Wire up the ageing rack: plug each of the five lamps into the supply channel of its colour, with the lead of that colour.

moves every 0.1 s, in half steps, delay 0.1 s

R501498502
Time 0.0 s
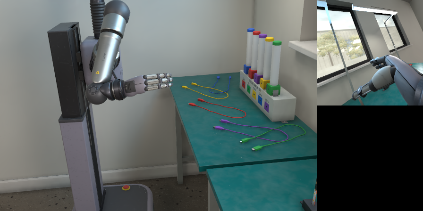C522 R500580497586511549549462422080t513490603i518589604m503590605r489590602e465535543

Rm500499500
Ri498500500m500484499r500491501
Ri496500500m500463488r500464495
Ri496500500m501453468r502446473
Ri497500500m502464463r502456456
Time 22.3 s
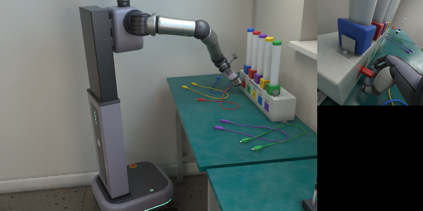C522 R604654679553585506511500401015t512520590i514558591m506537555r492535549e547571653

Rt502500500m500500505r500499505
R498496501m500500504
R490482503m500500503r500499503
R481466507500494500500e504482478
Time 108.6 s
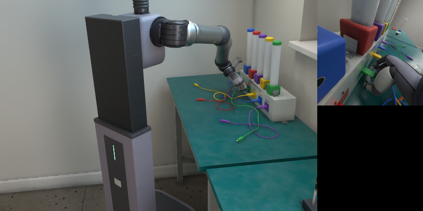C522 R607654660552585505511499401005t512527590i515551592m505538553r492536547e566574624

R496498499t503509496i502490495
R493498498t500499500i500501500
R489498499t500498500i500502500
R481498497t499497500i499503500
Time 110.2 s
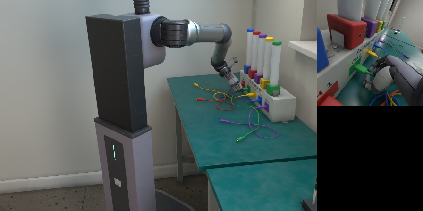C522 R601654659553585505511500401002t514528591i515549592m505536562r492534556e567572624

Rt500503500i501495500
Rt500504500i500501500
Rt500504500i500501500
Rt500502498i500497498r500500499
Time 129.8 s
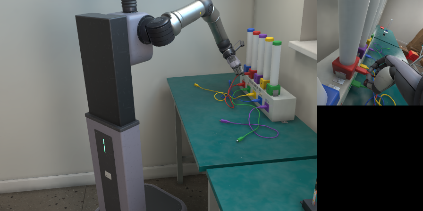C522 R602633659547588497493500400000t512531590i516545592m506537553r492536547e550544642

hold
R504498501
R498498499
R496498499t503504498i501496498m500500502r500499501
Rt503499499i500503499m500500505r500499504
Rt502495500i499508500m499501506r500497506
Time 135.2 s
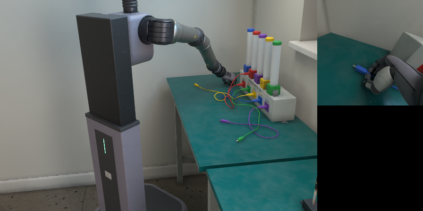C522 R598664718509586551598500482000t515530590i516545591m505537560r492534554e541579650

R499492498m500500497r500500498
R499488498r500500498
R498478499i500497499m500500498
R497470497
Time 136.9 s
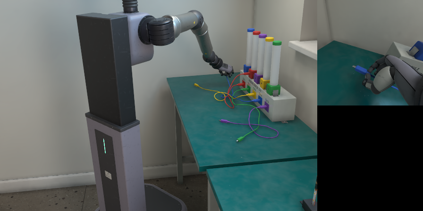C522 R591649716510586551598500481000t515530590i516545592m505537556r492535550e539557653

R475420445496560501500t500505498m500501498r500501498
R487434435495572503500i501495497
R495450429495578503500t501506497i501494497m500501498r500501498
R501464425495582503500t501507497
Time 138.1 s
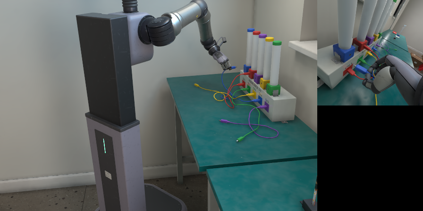C522 R590632681546589507515500401000t515530591i516545592m505538553r492536547e545548648

R531504492500510500500
hold
R504498499
hold
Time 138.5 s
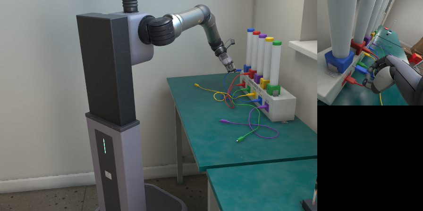C522 R596634678545589501502500400000t514530591i516545592m505538555r492535549e547553647

hold
R502496501500502500500
R505492503498504501500
R507492504
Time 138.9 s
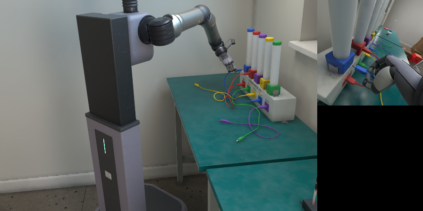C522 R596633678545589501501500400000t514530591i516545592m505538555r492535549e547554647

R507496502
R509498502
R508498500
R508496500
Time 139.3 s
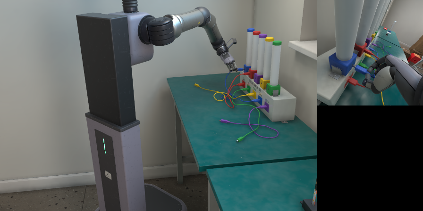C522 R598633679545589500501500400000t514530591i516545592m505538555r492535549e547556647

R508496500
hold
Rt501504498
Rt501505498i501495497
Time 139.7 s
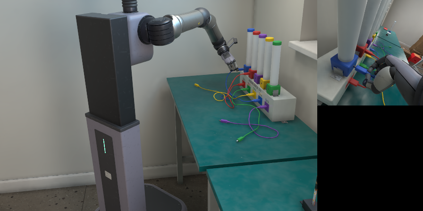C522 R599633679545589500501500400000t514530591i516545592m505538555r492535549e547557647

Rt501506498i501494497m500500499r500501499
Rt501506497i501494496m500500498
Rt501507497i501493496r500501498
R504498501m500500498
R506498500
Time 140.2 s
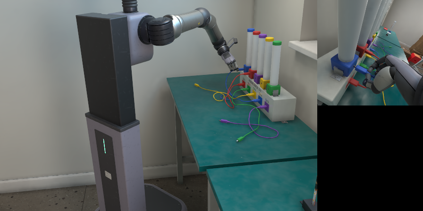C522 R599633679545589500500500400000t514530591i516545592m505538553r492536548e547557647

R511498501
R513498503
R517498502501500498500
R519498501
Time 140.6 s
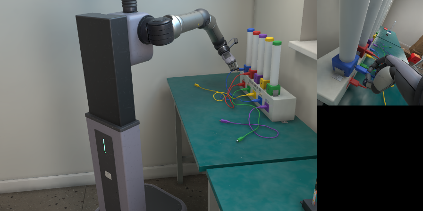C522 R600633679545589500500500400000t514531591i516545592m505538553r492536547e547558647

R521498501
hold
R517498502
hold
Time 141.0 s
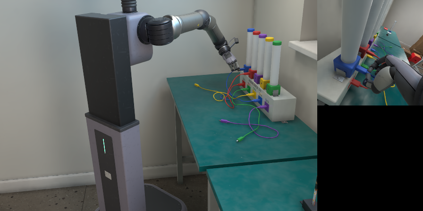C522 R600633679545589500500500400000t514531590i516545592m505538553r492536547e547559647

hold
hold
R506498500
R498498501
R496498501500500500500t501504498i500496498m500500502r500499501
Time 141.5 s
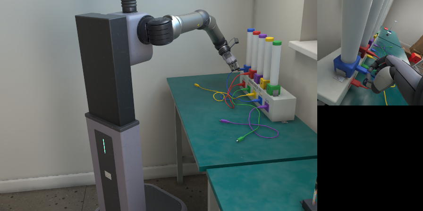C522 R600633679546589500500500400000t514531590i516545592m505538553r492536547e547559647

Rt501498499i500503499m500500505r500498505
Rt501495500i499507500m500498507
Rt501494500i499508499m500499507r500499505
Ri499506500r500500505
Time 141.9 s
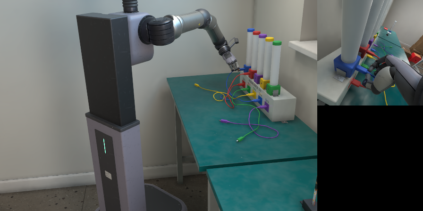C522 R600633679546589500500500400004t515527590i515551592m505536560r492534552e547558647

Ri499502500m500501503
Rt500499500r500500502
R496496499t500501500
R489482499t500501500
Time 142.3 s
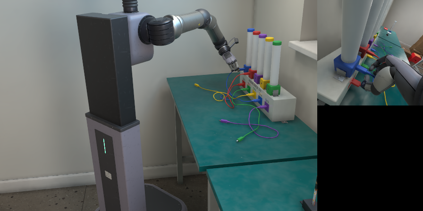C522 R600633679546589500500500400007t515525590i515554592m505537562r492534556e547558647

R479466499500494500500
R463458508499474498500e486418495
R448462516499452498500e476402496
R442472522499434498500
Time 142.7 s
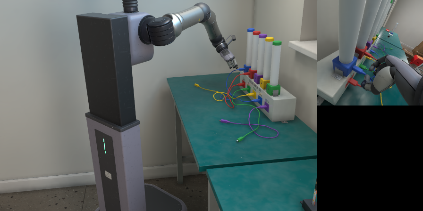C522 R595627681546589506513500401007t515526590i515553592m505537562r492534556e546547647

R440484524499426498500
R443492526501422498500
R443498528502422499500
R443504528502422499500
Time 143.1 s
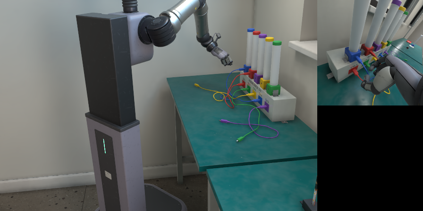C522 R586625686540588526555499416007t515526590i515553592m505537562r492534556e540533646

R443510528502420499500
R446516529501420498500
R446524529502420499500
R446532529502422499500
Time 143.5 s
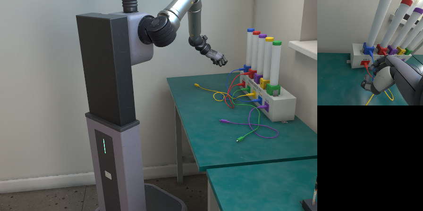C522 R576628692525587542587499451007t515526590i515553592m505537562r492534556e535528646

R446540529500422500500
R446546529500420500500
R446552529502420501500
R446556531502420501500
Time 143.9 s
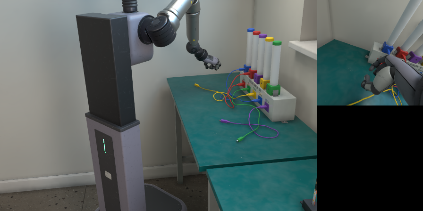C522 R567635697503587549600499495007t515526590i515553592m505537562r492534556e537531647

R444560532504420501500
R447566535504424501500
R452572536504434501500
R463570531502454501500
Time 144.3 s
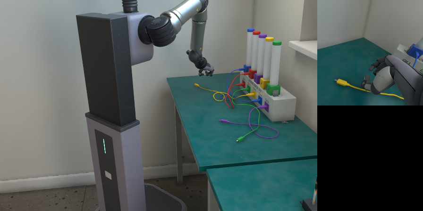C522 R557647702480586547592500539007t515526590i515553592m505537562r492534556e546542645

R476560525502474499500
R486536516
R492516508
hold
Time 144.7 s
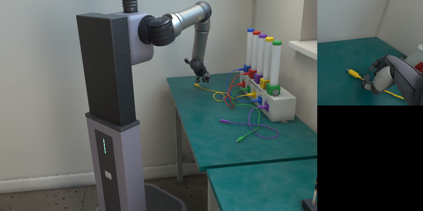C522 R553655706475586545587500549007t515526590i515553592m505537562r492534556e548550646

hold
hold
R495508505
R491520513500502500500
R488532516
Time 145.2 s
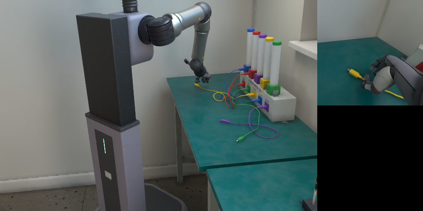C522 R553655706475586545587500549007t515526590i515553592m505537562r492534556e548551646

R488538518
R491536513
R494530508
R495518503
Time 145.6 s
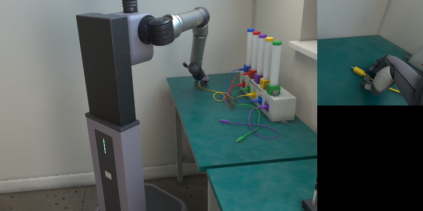C522 R552662709475586545588500548007t515526590i515553592m505537562r492534556e546558649

hold
hold
Rt500503500i501496500
Rt500504500i501495500
